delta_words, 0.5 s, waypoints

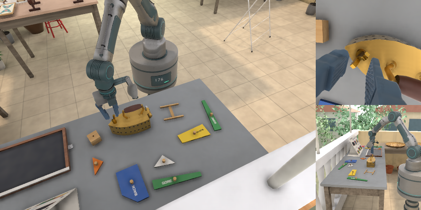R -226 653 532, 0 100 0, 89 0 46, 29. Base. Camera 793, -3 75 66, 100 4 0

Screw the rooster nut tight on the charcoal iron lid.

R left 14 away 8 ccw 68 tipright 1
